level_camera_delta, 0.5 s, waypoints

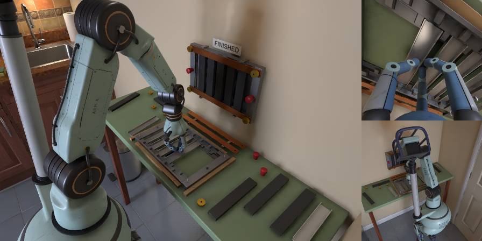R -19 651 693, 9 99 -6, -61 10 79, 12, tips 0 -14 147, 12 7 146, -12 8 146. Base. Camera 677, -1 59 80, 100 2 0

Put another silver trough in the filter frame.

R448459551502495503501t500501500i501500500m500500500 B500500500
